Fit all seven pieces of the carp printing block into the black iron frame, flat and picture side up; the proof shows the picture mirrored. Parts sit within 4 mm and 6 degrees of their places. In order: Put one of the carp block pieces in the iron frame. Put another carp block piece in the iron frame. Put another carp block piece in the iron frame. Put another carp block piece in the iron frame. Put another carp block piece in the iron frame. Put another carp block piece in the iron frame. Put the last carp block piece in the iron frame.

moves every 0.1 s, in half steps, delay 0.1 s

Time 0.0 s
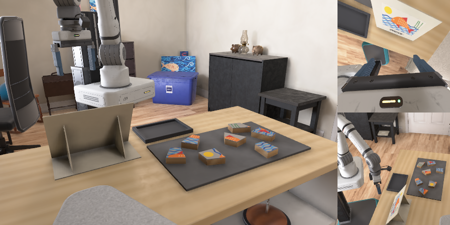C519 R421536456500600500439500421110e427435537

hold
B502500494
B508500480
B516499459
R501502497 B523499439
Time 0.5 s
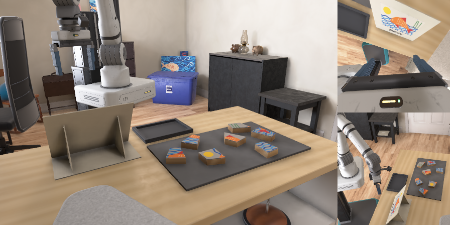C519 R420536453500600500436500423110e428435535

B526499425
R497500499 B526498420
R497500499 B523498422
B516498437
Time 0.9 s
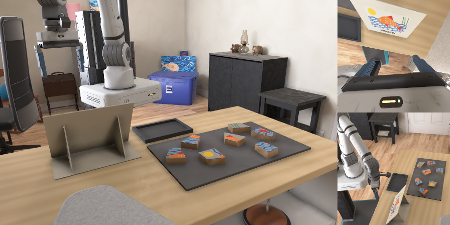C519 R410536448500600500425500433110e430435527

B508497461
R501498502
hold
R503500501
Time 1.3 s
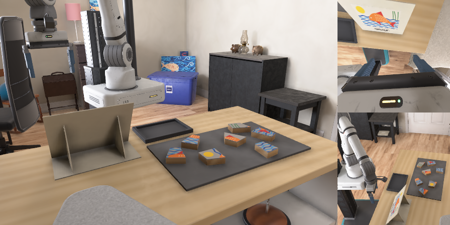C519 R405536448500600500422500438110e430435526

hold
hold
hold
R519500499500506500467 B500500500
R543502495500512500500
